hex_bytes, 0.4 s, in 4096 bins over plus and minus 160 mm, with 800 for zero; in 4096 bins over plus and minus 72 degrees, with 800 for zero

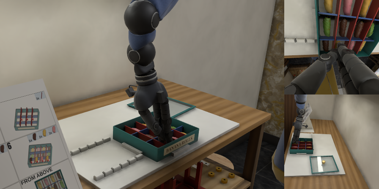R 74 468 922, 25 97 1, 66 -18 73, 0, tips 0 23 175, 15 27 191, -15 27 191. Base. Camera 533, 2 34 94, 100 -5 0

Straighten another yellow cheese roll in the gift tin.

7F47D47DC800800800FFF8007EF8298008008008007F4800800800800
